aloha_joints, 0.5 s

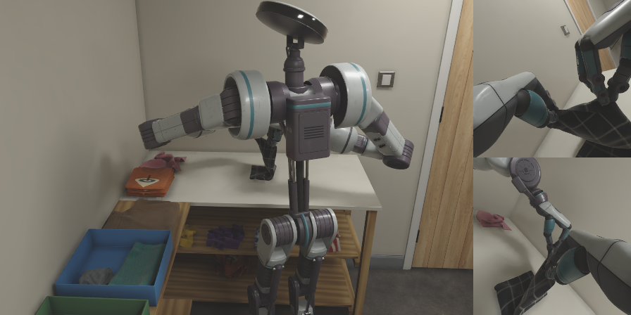R joints 21 48 -40 137 0 -66 54, 533 -135 996, 40 7 -91, 90 16 41, 0, tips 23 50 154, 32 65 156, 6 56 152. L joints 68 35 -77 100 76 -26 -11, 659 -109 999, 16 -41 -90, -36 82 -44, 0, tips 21 -48 154, 30 -66 156, 5 -60 153. Torso joints 562. Base. Camera -1352 651 1815, 87 -28 -41, -30 -95 0
[1.185, 0.618, -1.350, 1.745, 1.320, -0.454, -0.187, 0.00, 0.021, -0.048, 0.154, 0.030, -0.066, 0.156, 0.005, -0.060, 0.153, 0.368, 0.844, -0.695, 2.398, -0.008, -1.157, 0.941, 0.00, 0.023, 0.050, 0.154, 0.032, 0.065, 0.156, 0.006, 0.056, 0.152, 0.562, 0.000, 0.000, 0.000]

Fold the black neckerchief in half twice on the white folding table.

[1.175, 0.593, -1.221, 1.897, 0.804, -0.775, 0.430, 0.00, 0.026, -0.084, 0.138, 0.028, -0.040, 0.144, 0.006, -0.053, 0.149, 0.502, 1.149, -0.650, 2.360, 0.459, -0.751, 0.747, 0.00, 0.026, 0.083, 0.138, 0.028, 0.041, 0.144, 0.007, 0.050, 0.148, 0.562, 0.000, 0.000, 0.000]
